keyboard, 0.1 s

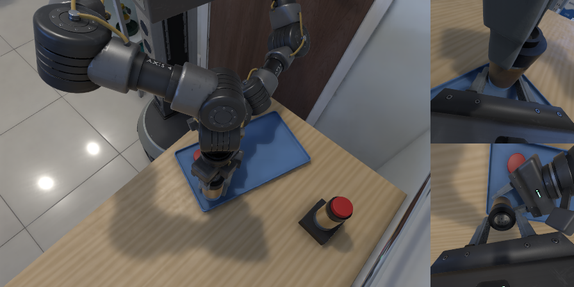R 33 667 286, 1 100 0, 65 -1 76, 53. L 34 755 291, -25 53 -81, -96 0 29, 54. Base. Camera 776, 5 87 49, 100 -5 0

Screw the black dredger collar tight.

R> e3 z13 L> x17
